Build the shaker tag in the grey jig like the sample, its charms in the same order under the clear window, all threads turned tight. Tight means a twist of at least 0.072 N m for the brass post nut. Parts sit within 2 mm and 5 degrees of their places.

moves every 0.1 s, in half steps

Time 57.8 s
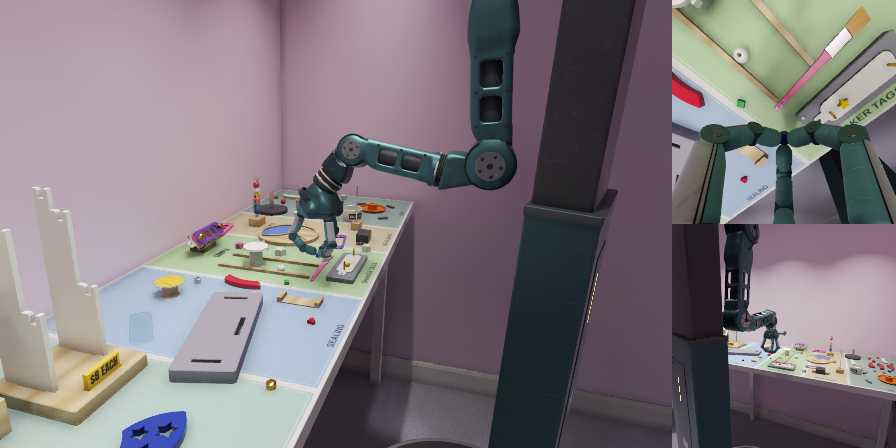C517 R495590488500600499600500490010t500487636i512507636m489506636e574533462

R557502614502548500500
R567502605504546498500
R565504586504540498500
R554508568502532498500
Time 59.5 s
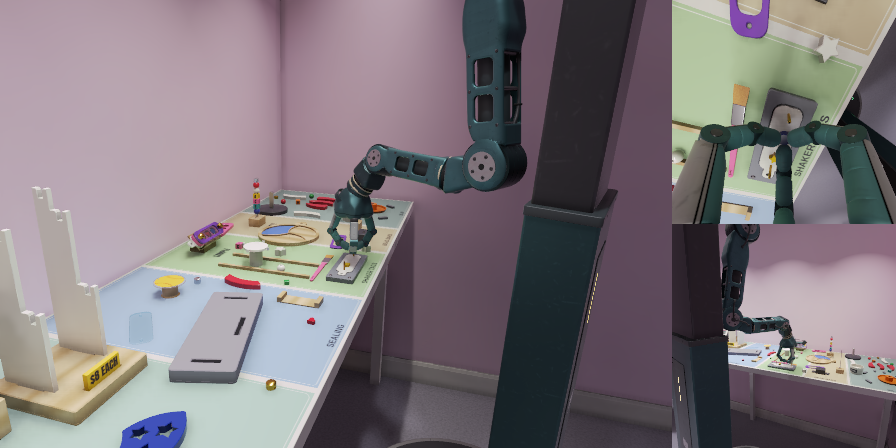C517 R513598512500600501587500451010t500487636i512507636m489506636e573532455

R500522500
R498514500
R500508500
Rm505497497
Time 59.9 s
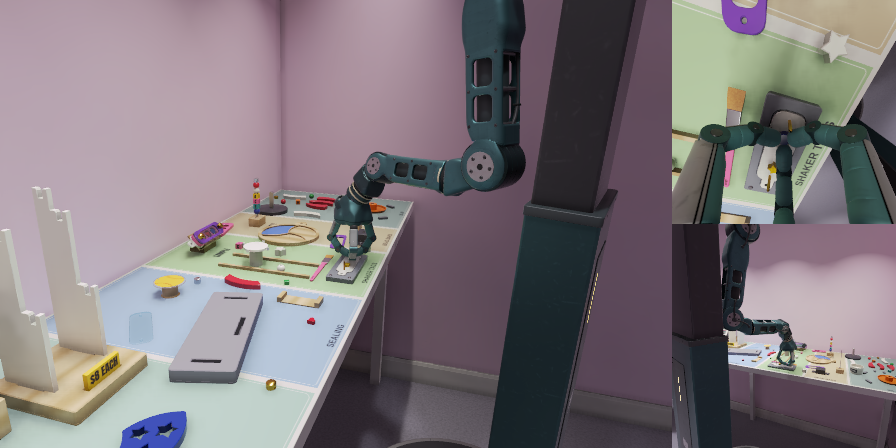C517 R513602512500600501587500451010t500487636i512507636m489506636e572532455

hold
R500500500
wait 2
Rt500502498i497498498m503498498
Rt500500501i499500500m501500500
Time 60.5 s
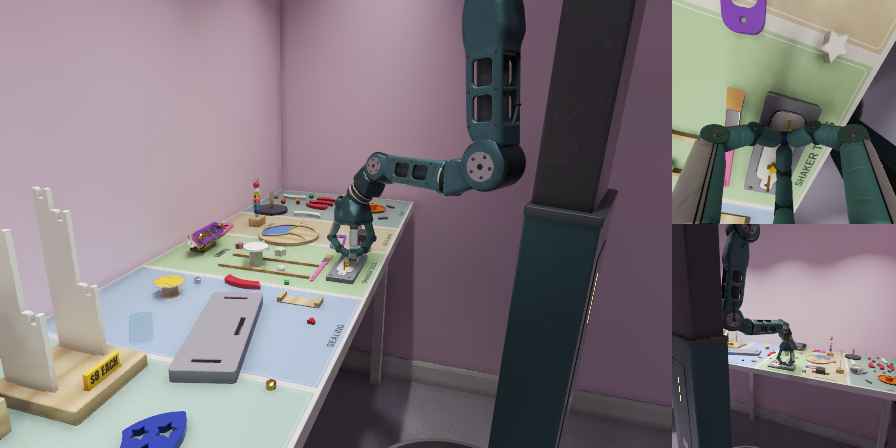C517 R513602512500600501587500451010t500487636i512507636m489507636e572532455

Rt500499500i501501500m499501500
Rt500498500i502501500m498501500
Rt500497500i503502500m497502500
Rt500496500
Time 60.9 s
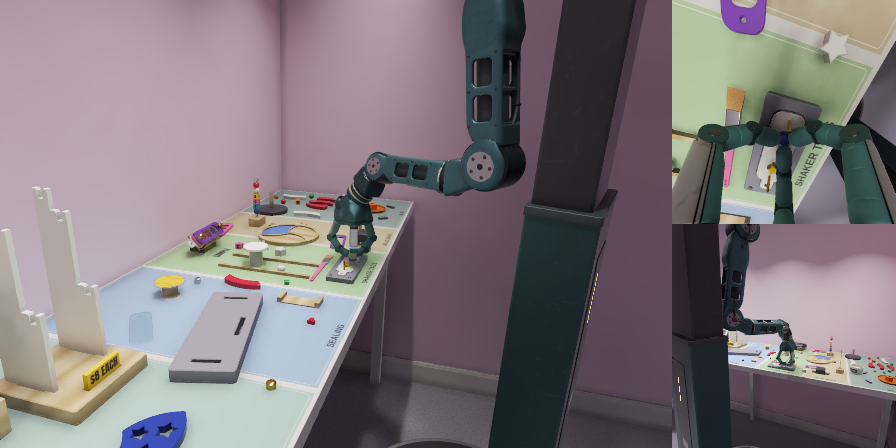C517 R513602512500600501587500451012t500486636i513507636m488507636e572533455

Rm498501500
hold
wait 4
R500498500
R500494500
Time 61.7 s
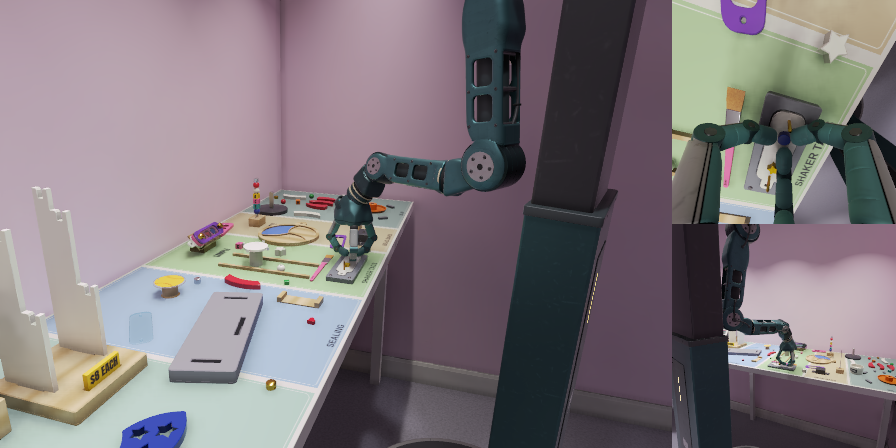C517 R513602512500600501587500451018t500482636i515509636m485509636e572532455

R500488500
R500482500
R500478500
R500476500
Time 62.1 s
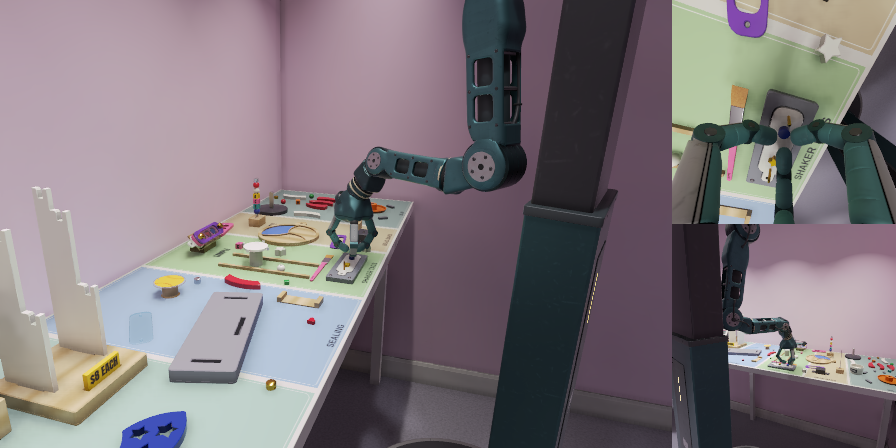C517 R513599512500600501587500451018t500482636i515509636m485509636e573532455

R500476500
R500482500
R500490500
R500494500
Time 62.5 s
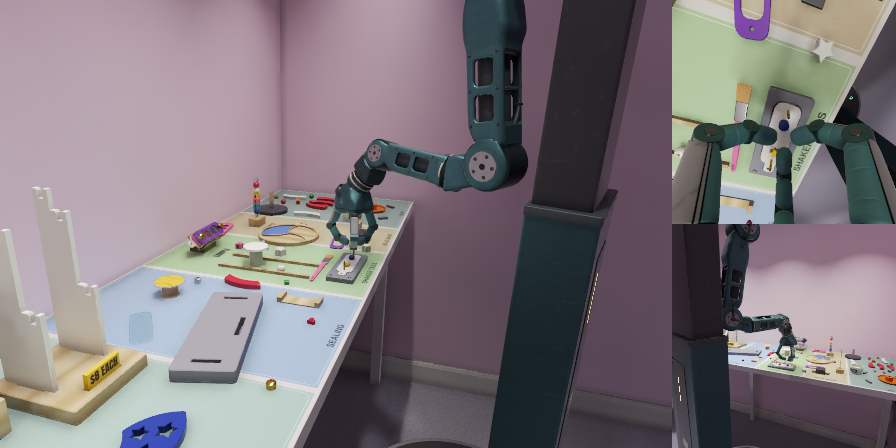C517 R513594512500600501587500451018t500482636i515509636m485509636e573532454

hold
hold
hold
hold
R494486496500490500500t500496500i504502500m496502500
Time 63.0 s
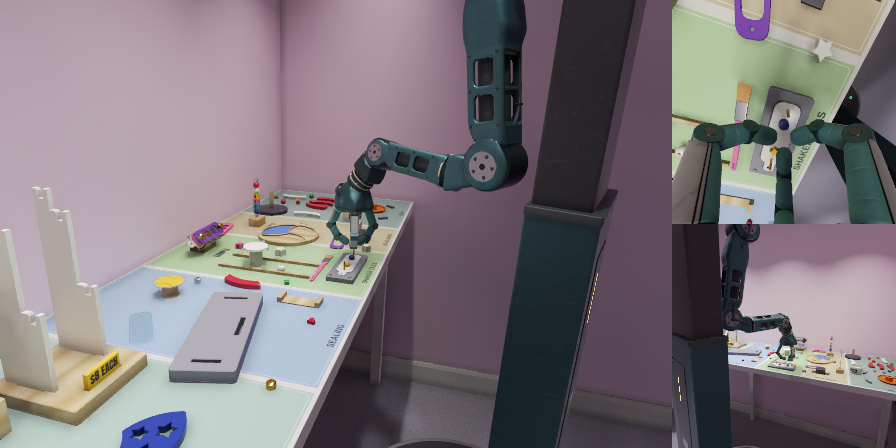C517 R513594512500600501587500452018t500482636i515509636m485509636e573532454

R489476485500476500500
R478480465500464500500
R466492442498452500500
R453498421498438500500
